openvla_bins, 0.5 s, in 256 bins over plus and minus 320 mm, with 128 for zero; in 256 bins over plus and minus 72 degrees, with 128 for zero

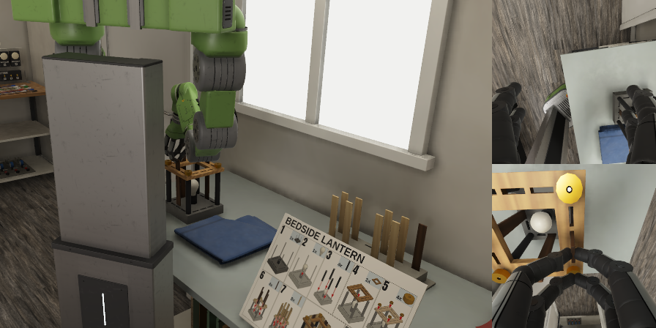R -263 -26 1784, -20 84 50, -77 18 -62, 0, tips 18 -8 146, 18 7 146, -18 5 145, -18 -4 145. L -554 -157 1796, -3 94 34, 85 -15 50, 126, tips 18 74 147, 18 -74 147, -18 -74 147, -18 74 147. Base. Camera 826, 4 -94 -34

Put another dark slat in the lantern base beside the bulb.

128 134 130 128 128 128 0 128 128 128 128 128 128 128 128 128 128 128 128 128 128 128 128 128 128 255 128 128 128 128 128 128 128 128 128 128 128 128 128 128 128
